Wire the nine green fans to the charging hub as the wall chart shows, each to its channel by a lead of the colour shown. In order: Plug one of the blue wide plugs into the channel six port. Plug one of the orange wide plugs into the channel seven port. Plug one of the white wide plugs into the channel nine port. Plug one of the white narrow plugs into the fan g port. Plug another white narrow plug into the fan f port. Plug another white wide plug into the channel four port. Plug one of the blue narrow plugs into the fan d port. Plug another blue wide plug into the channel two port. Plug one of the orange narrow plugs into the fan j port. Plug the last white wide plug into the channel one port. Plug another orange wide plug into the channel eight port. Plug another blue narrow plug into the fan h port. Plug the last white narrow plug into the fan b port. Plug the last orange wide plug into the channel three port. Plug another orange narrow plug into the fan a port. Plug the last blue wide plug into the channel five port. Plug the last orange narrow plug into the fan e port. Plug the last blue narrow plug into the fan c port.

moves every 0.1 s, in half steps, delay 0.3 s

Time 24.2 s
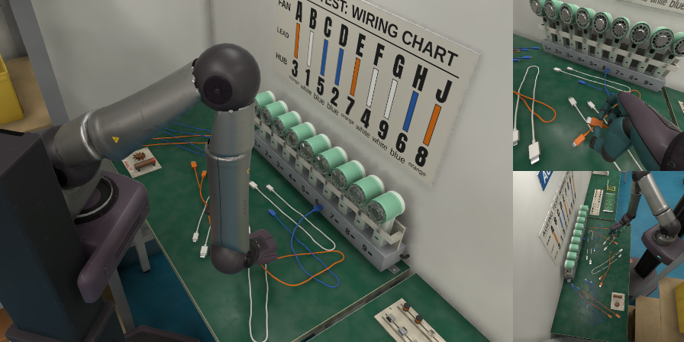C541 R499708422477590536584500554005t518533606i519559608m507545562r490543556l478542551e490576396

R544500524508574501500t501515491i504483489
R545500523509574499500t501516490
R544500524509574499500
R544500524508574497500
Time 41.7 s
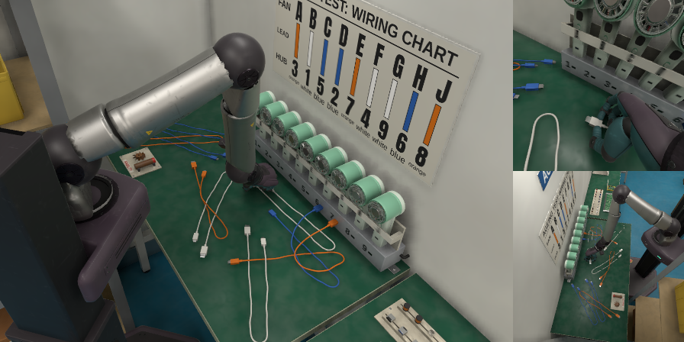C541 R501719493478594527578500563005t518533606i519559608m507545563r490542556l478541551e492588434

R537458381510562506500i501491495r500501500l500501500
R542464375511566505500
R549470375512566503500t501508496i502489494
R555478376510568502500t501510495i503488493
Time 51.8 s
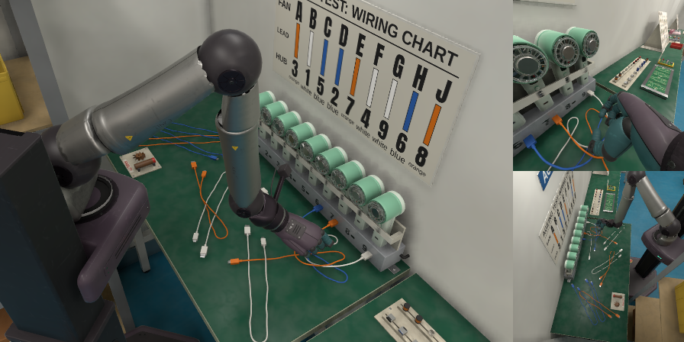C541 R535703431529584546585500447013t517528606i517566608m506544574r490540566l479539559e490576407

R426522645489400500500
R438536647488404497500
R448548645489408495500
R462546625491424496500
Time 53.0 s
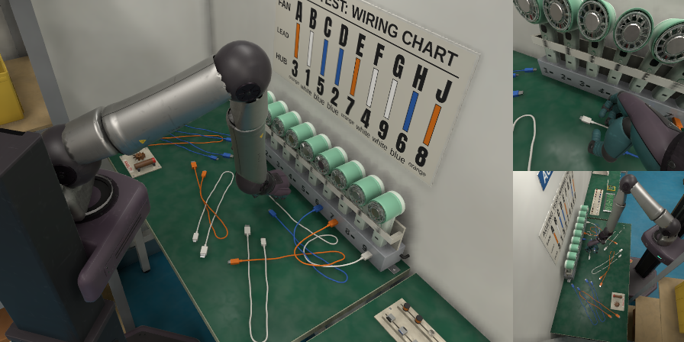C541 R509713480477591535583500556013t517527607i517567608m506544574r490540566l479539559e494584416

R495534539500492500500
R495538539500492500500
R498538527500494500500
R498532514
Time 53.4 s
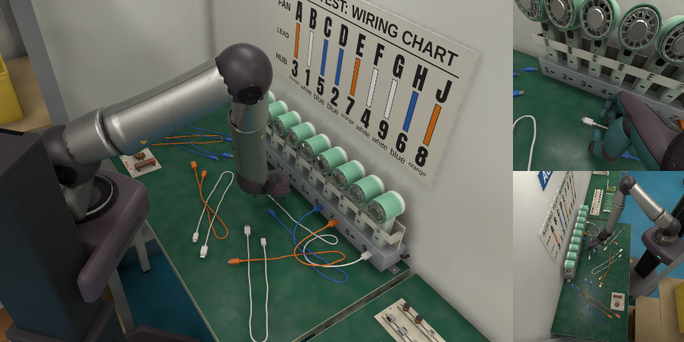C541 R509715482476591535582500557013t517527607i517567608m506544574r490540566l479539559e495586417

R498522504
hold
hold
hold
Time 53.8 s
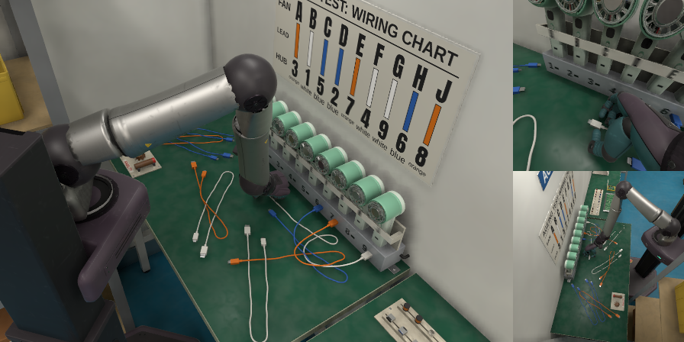C541 R509721487475591534580500560013t517527607i517567608m506544574r490540566l479539559e497592421

Rt500505500i500495500
hold
hold
Ri500495500
Rt500502500i501495500
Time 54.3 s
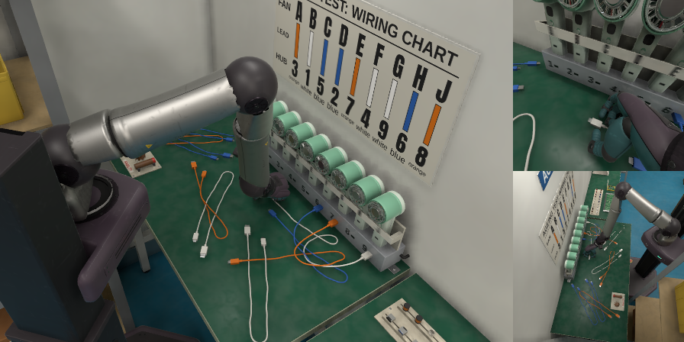C541 R509722487475591534580500560012t517528607i517566608m506544574r490540566l479539559e497594421

Ri501495500
Rt500503500i501495500
R498500499t500502498i500497498
Rt501509495i501492495m500500497r500501498l500501498
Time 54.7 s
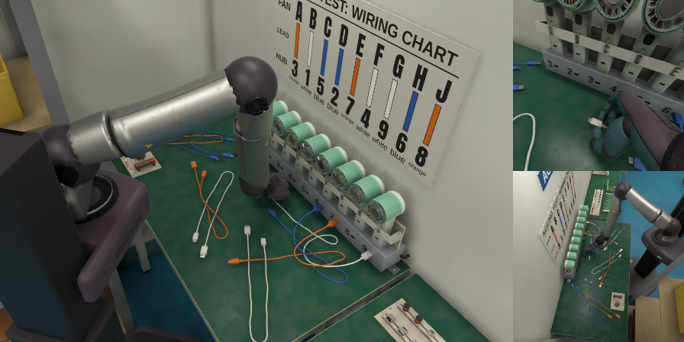C541 R509722487475591534580500560005t517532607i518559608m506544574r490540566l479539559e497594421

Rt502515491i503486490r500500497l501500497
Rt501512494i502489493m500500497
Rt501507497i502493496m500500497r500500497l501500497
Rt500506497m500500497r500500497
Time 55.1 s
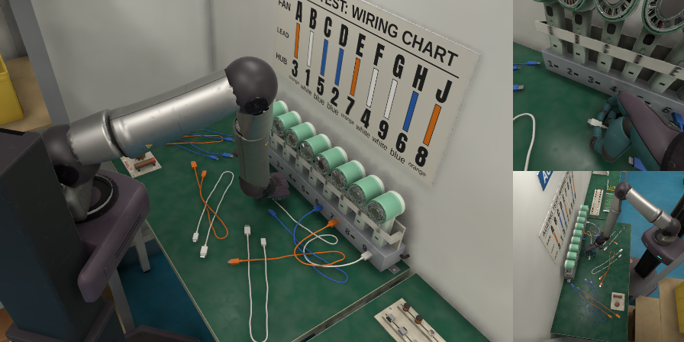C541 R509722487475591534580500560003t517533606i518557608m507544574r490540565l479539559e497594421

Rm500500497l500500498
Rm500500497r500500497l500500498
hold
Rt501505497i500493496m500500497r500501497l500501498
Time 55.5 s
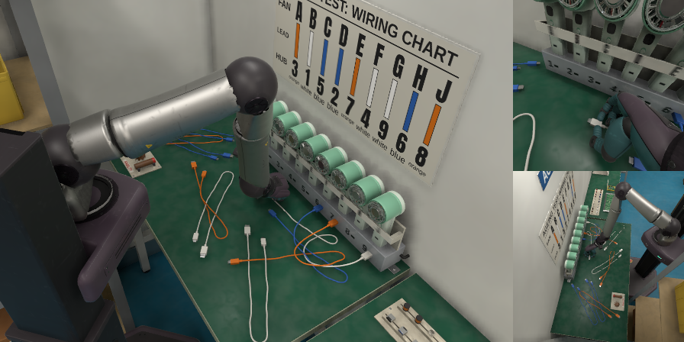C541 R509722487475591534580500560002t518534606i519557608m507544569r490540561l479539555e497594421

R498492499
R498480499m500500497l500501498
R499460497
R499438493500502500500m500501498r499501499l500501499
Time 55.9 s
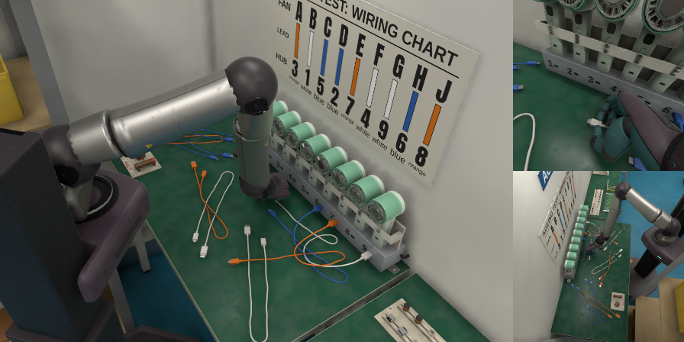C541 R509722487475591534580500560002t518534606i519558608m507544566r490540558l479540553e497594421

R498428478502514501500
R496430451502534501500
R495442427504552502500r500502499l500501500
R497452412504564502500t500506496i502492495
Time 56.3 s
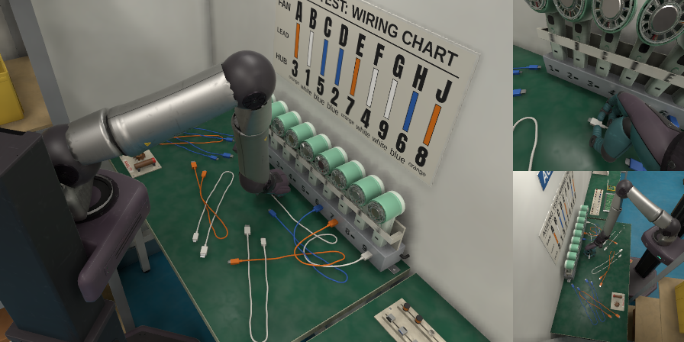C541 R509717487475591534580500559002t518534606i518558608m507544563r490541557l478541551e496589420

R504462406504570502500t500508495i502491494
R511470409502572501500t500510494i502489493
R518480412502572501500t500512494i502488492
R526488420503572499500t501513493i503486491
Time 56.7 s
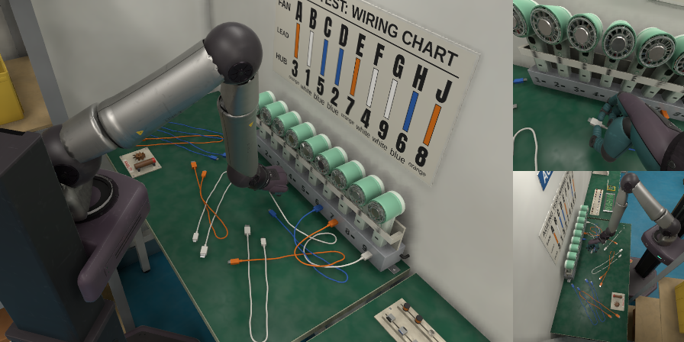C541 R509707478483590541592500539003t519534606i518558608m507545563r490543556l478542551e490577421

R533494425503572499500t501515492i503485490
R538498429503572499500e494500519
R539498432503572499500t502517491i503483489
R542498435503572499500
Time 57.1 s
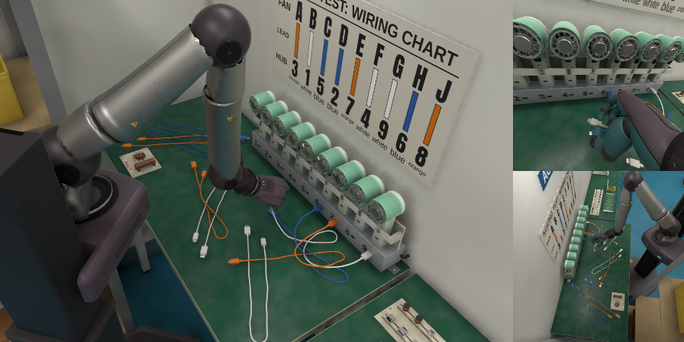C541 R512703464500589546600500500002t518534606i520557608m507545563r490543556l478542551e486572423

R545498438503572499500
R550498440503572499500
R556498447503570499500
R567498458502566496500
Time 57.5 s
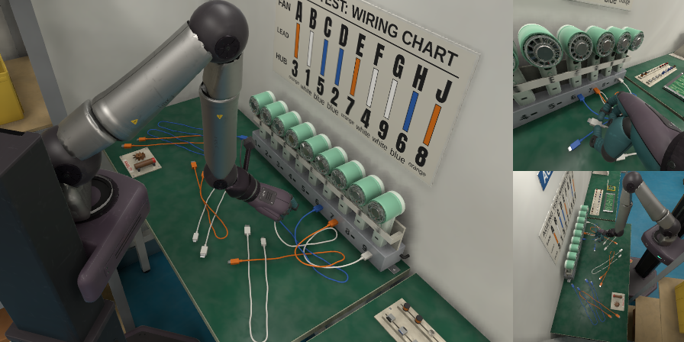C541 R519702452519588544592500460002t518534606i518557608m507545563r490543556l478542551e485572426

R572498477502556496500e500514526
R576502499501542498500
R572502514500526500500
R562504523500514500500t501513493i503487492
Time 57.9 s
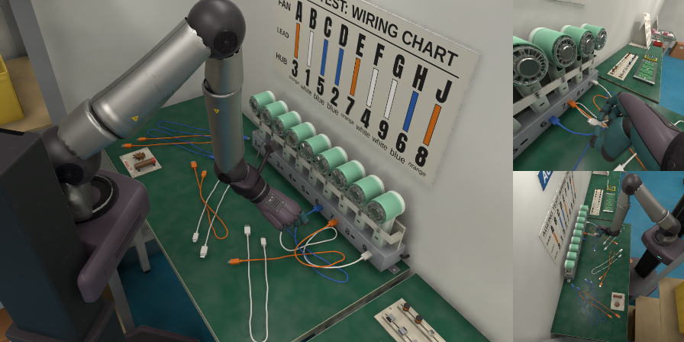C541 R529702443535587534569500428002t518534606i519557608m507545563r490543556l478542551e483572431

R543502522t500508496i502491495m500500499r500500499l500500499
R524500514t500507497i501492496
hold
Rl501500500
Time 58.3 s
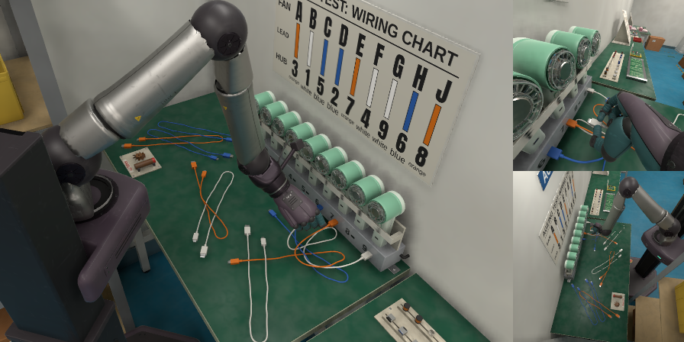C541 R541702443542587527555500416002t518534606i519556608m507545563r490543556l478542551e484575434

hold
hold
R512500507500502500500
R526500517
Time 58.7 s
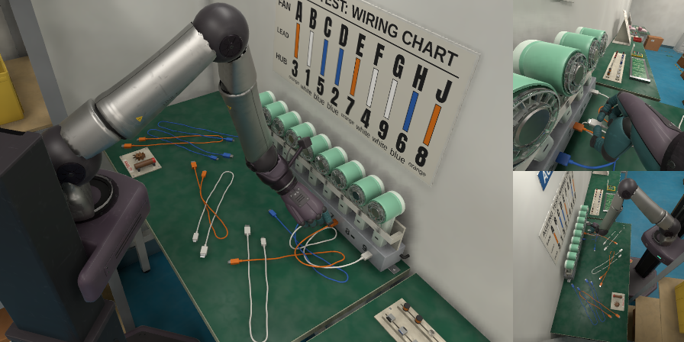C541 R544702445542587527554500416002t518534606i518556608m507545562r490543555l478542550e485576435

R540498525500504500500
R543498528
R536496523
R527498518
R517498511
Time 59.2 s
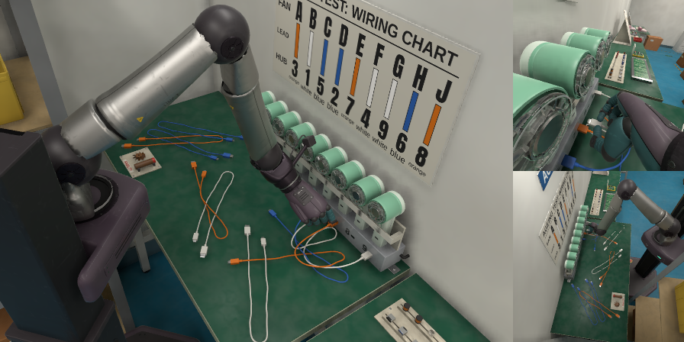C541 R548703447542587526553500415002t518534606i518557608m507545562r490543555l478542550e485577436

R510498506501502498500
hold
R504496502500504500500
R504496502500504500500t501509496i502491495m500500501r500500501
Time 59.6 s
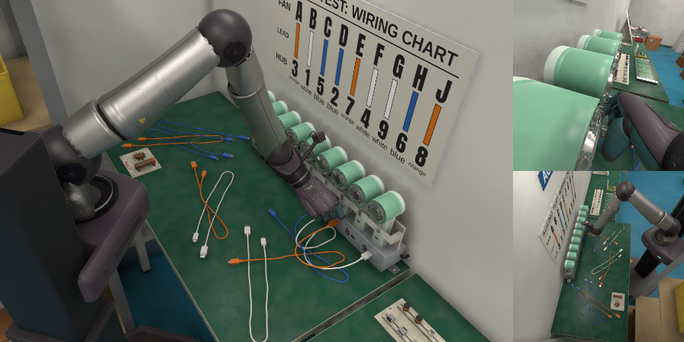C541 R553703451542587526552500415002t518534607i518557608m507545562r490543555l478542550e486580437

R503496503500506500500t502511495i503489493
R503496503t503512494i503488492
R503496503502504501500t503514493i501486491
R502496505502504501500t504515491i498485489
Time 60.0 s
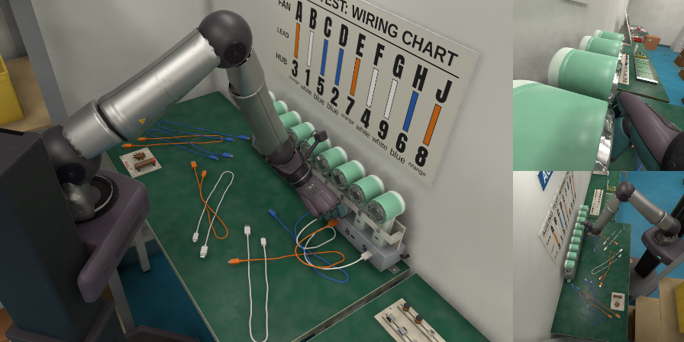C541 R554702451543587525550500414002t517534607i518557608m507545562r490543555l478542550e486580437

Rt504515491i503485490
Rt504516490
Rt504518489i503483488
hold
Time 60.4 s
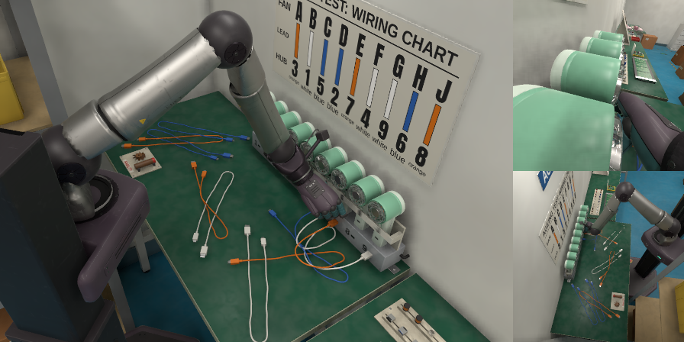C541 R554702451543587524548500412003t516533607i518557608m507545563r490543556l478542550e486580437

hold
R503498503t505518489i503483488
R504496506
R506496507
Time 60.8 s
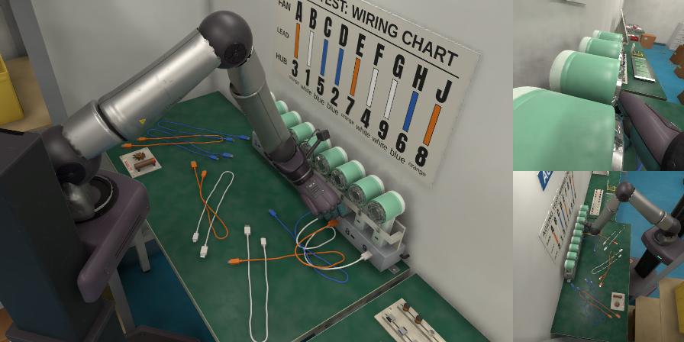C541 R554702451544587524547500412002t516534607i519557608m507545563r490543556l478542550e486580437

R508496507
hold
R510496508
R511496509
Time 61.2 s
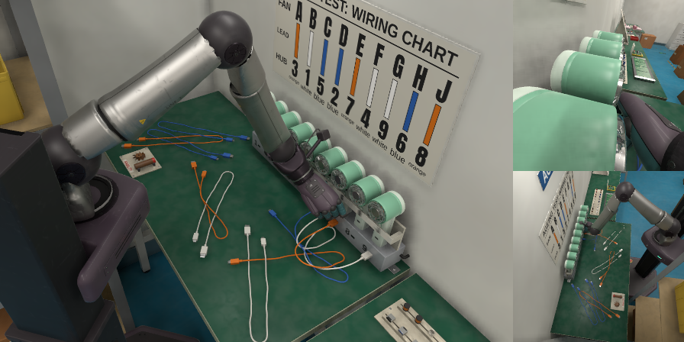C541 R554702451544587524547500412003t516534607i519557608m507545563r490543556l478542550e486580437

R513496510
hold
R510498508
hold
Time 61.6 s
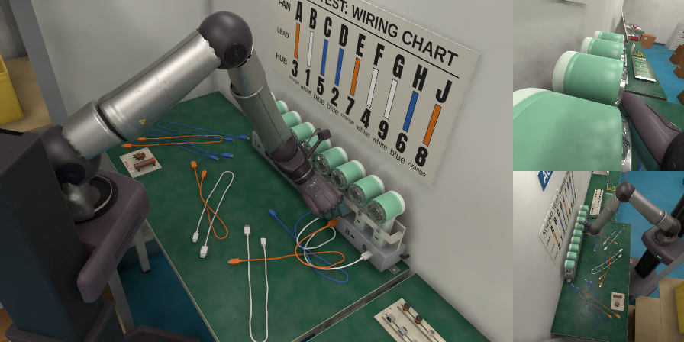C541 R555702452544587524547500412003t516534607i518557608m507545563r490543556l478542550e487581437

hold
R502500505
hold
hold
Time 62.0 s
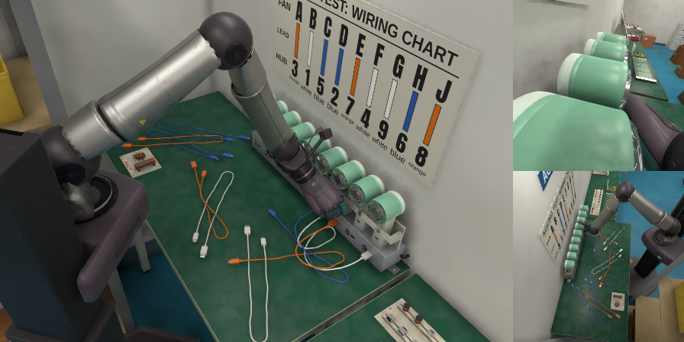C541 R556702452544587524547500412003t517534607i518557608m507545563r490543556l478542550e487581437

R499500502
R496500500t503514493i503487492
Rt501505498i501495498
Rt500499500i500501500
Rt500496500i500503500
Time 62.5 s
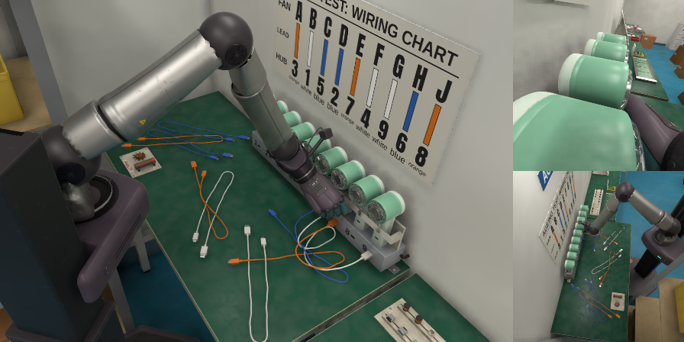C541 R556702452544587524547500412002t517534606i518557608m507545563r490543556l478542550e487581437

Rt500494501i500505500
Rt500492501i499511499m500499505r500498503l500498503
Rt500496500i498510499m500499506r500497504l500499503
Ri499505499m500500506r500499505l501498506
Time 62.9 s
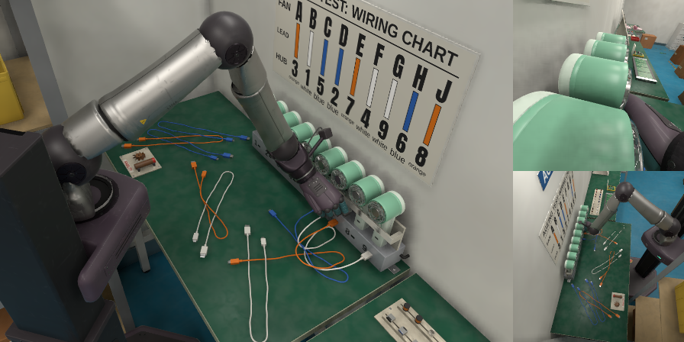C541 R556702453544587524548500412004t517533606i518558608m507545563r490543556l478542550e487581437

R497496497m500500506r500499503l500499503
R487484490i500498500m500500505l501498503
R473470482m500499504r500500502l501499503
R449458466500498500500r500500502
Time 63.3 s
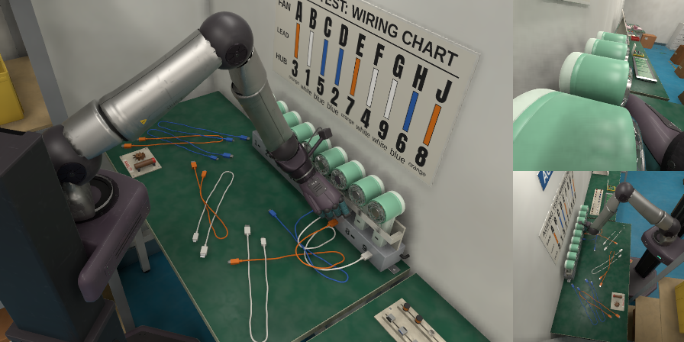C541 R556702453544587524548501412015t517526607i517569608m507544568r490541560l478540554e487581437

R425458452500492500500r500500502l500500502
R397476439498474499500r500500502e470440466
R381500432497454501500r500500502l500500501e485456451
R379526438496434505500r500500502e514482424
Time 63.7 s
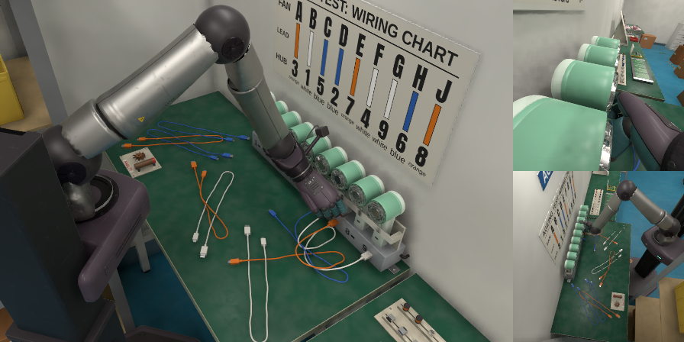C541 R552698451544587524548501412014t517526607i517567608m507543574r490541563l479539558e484576436

R385540449495422507500e538508395
R396548464496414505500e551530385
R403550473498408506500e551542380
R404554476497406503500e547552385
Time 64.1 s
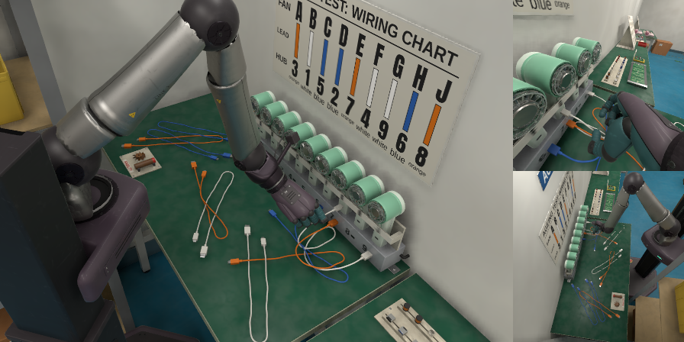C541 R535697441538587531565499424014t517526607i517567608m507543574r490540565l479539559e481569429

R403554473497406503500e540554391
R411548475497416501500e530550406
R425538476497432501500
R450524484498454499500
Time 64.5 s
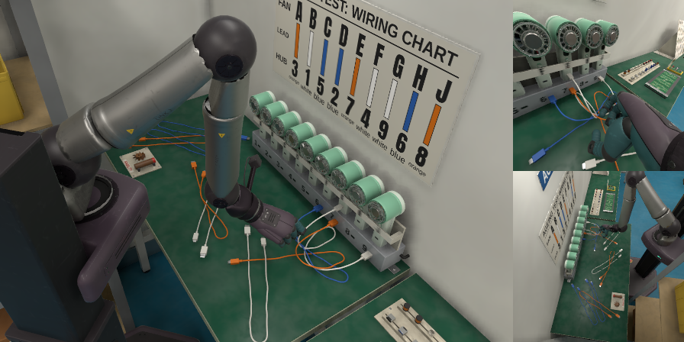C541 R518705435516590541593500463014t517526607i517567608m507543574r490540566l479539559e489574411

R473512491
hold
R496502498
hold
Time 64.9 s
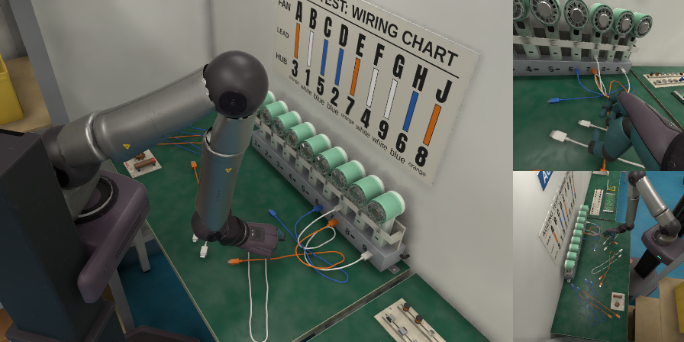C541 R505712432498591542600500503014t517526607i517567608m507543574r490540566l479539559e493581399

hold
hold
hold
hold
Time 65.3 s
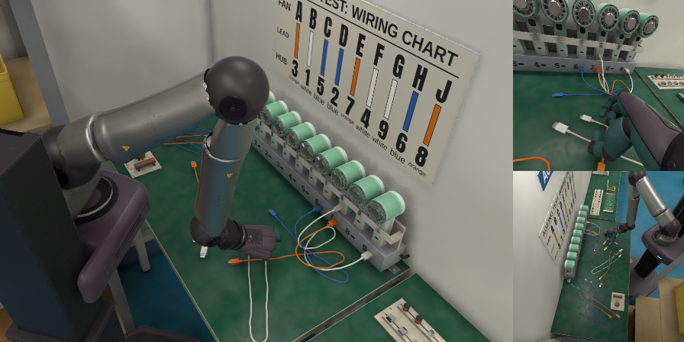C541 R503713431497591542600500508014t517526607i517567608m507543574r490540566l479539559e493582397

R500500500
R502500501
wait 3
R505510513500496500500
R513520527500494500500
R517532537500492500500
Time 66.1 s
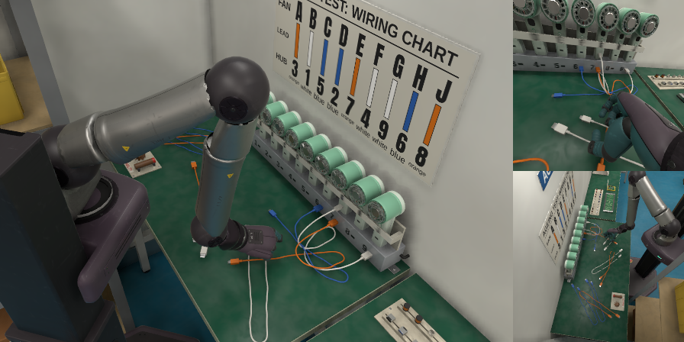C541 R504713432497591542600500508014t517526607i517567608m507543574r490540566l479539559e493582397

R520538536500492500500
R514538525
R507534514
hold
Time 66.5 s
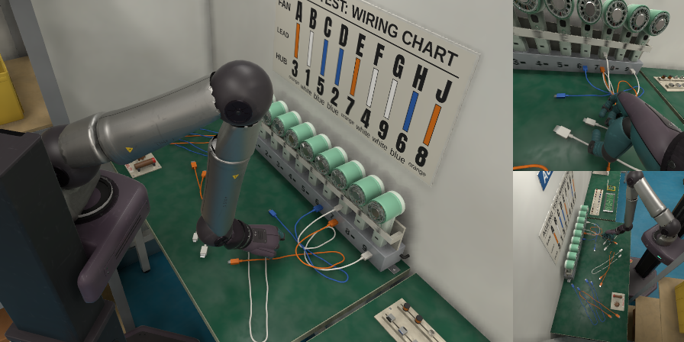C541 R506716436495591542599500511014t517526607i517567608m507543574r490540566l479539559e495584399

R499512502
hold
R498500499
Rt500505500i500495500
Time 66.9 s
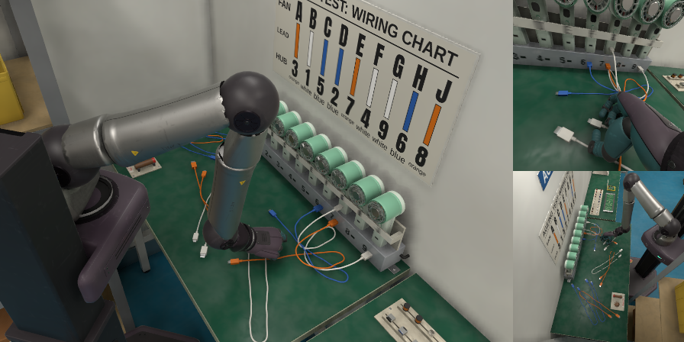C541 R507722438494591542599501513014t517526607i517567608m507543574r490540566l479539559e497590402

R498500499
hold
Rt500503500i501495500
Ri501495500
Rt500502500i501495500
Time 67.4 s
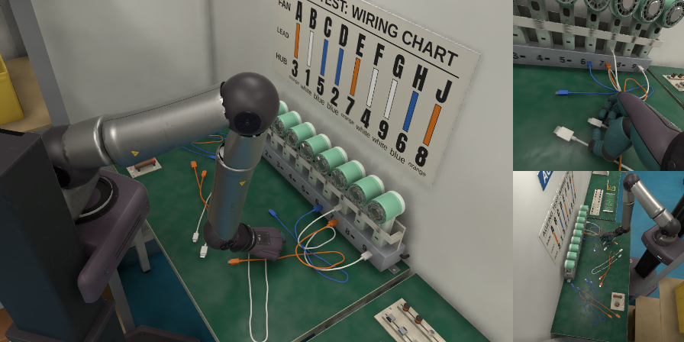C541 R507722438494591542599501513010t517529607i518564608m507543574r490540566l479539559e498591402

Rt500503500i500495500
Ri499500500
Rt500506497i501494497m500500499r500500499l500501499
Rt501513493i503488492m500500497r500500497l500500498
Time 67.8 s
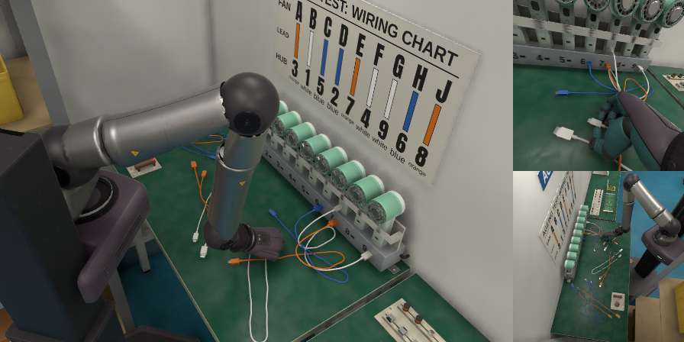C541 R507722438494591542599501513004t518532607i519558608m507543574r490540566l479539559e498591402

Rt501515492i503485491l501500497
Rt501510495i502489494m500500497r500500497l501501497
Rt501507496i502492495m500500497r500500497l501501497
Rm500500497
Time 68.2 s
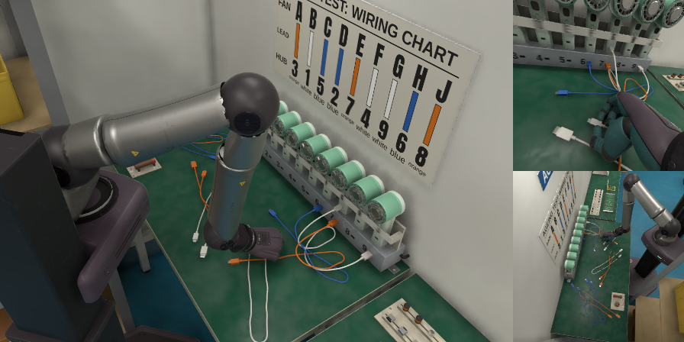C541 R507722438494591542599500513002t518534606i518557608m507543573r490540565l479539558e498591402

Rm500500497r500500497l500500498
Ri501492496m500500497l500500498
Rm500500497r500501497l500500498
R498492499
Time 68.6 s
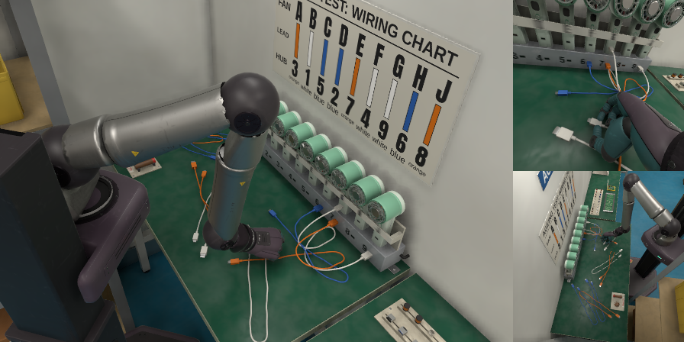C541 R507722438494591542599500513002t518534606i519557608m507543569r490540561l479540555e498591402

R498478499m500501498r499501498l500501498
R499456502500502500500
R503432503501508498500
R509428510503522499500m500501498r500501499l500501499
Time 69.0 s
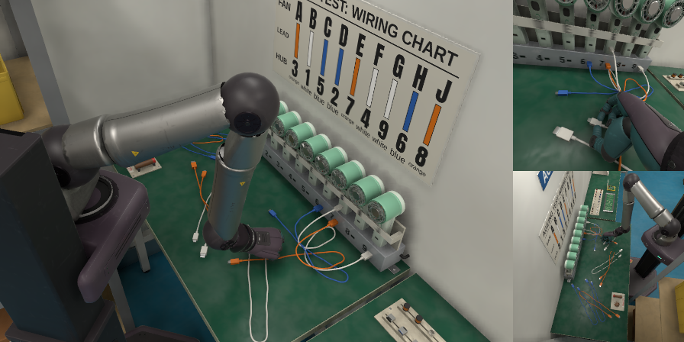C541 R507722438494591542599500513002t518534606i518557608m507543565r491541558l479540553e498591402

R518440518503544499500
R526456526504562500500
R529466529504572500500t500508496i502491495r500501499
R530470532504576500500t500510495i502489494
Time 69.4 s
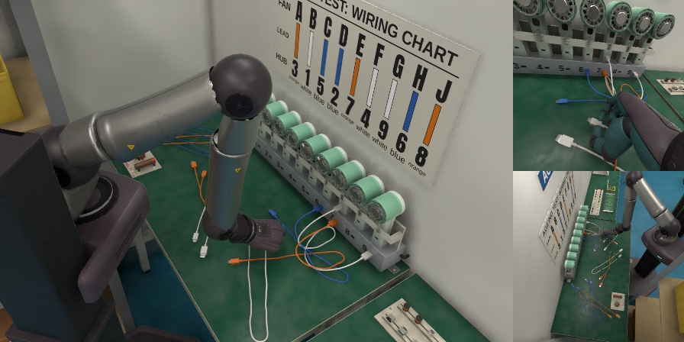C541 R508713438497590543600500508002t518534606i518557608m507545564r490541557l478541551e493582403

R530472532505578498500t500511494i502488493
R532474532505578498500t501513493i503486492e472484586
R532476532504578495500t501515491i503485490e474488580
R535482536503576497500t502517490i504483489
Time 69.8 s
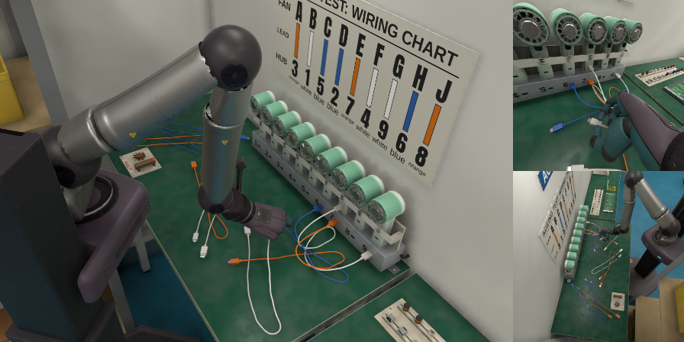C541 R514706443512589543596500472003t518534606i518557608m507545562r490543556l478542551e490576414

R542488541503572497500
R551494544503560497500
R558500547503540499500t501517490
R558504543500522500500t500515491i503485490
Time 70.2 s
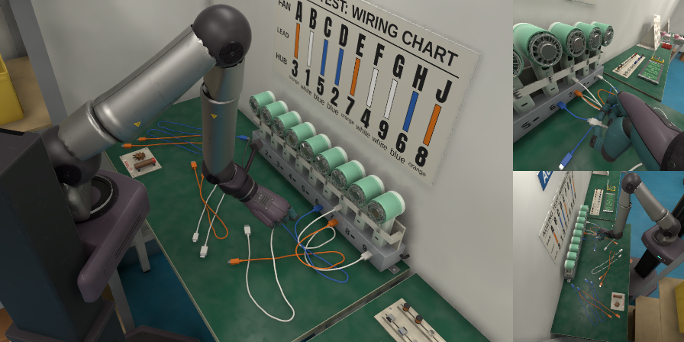C541 R520702448532588536575500434002t518534606i519557608m507545562r490543556l478542551e486573427

R556504538500510500500t500510494i503489493
R543502528t499507496i501492495
R526500517i499492495
Rt501507496
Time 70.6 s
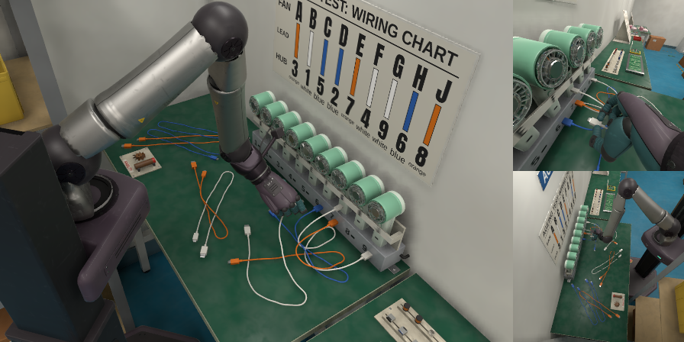C541 R530702455542587528555500417002t519534606i518557608m507545562r490543556l478542551e485576435

R502498501
hold
hold
hold
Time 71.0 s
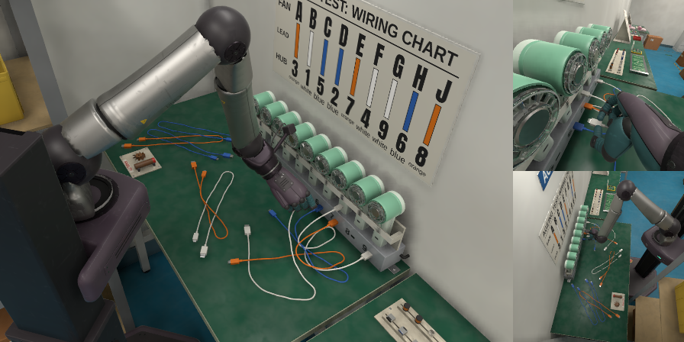C541 R536702459542587527554500416002t517534606i518557608m507545562r490543556l478542551e485578436

hold
R497498497
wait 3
R512498507497500497500
R526498515495500496500
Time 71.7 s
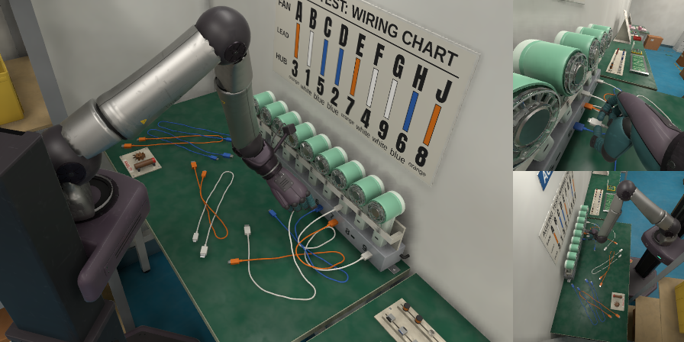C541 R536703459542587527554500416002t517534606i518557608m507545562r490543556l478542551e485578436

R538500524491500494500
R541500527491500494500
R536500523
R527498518
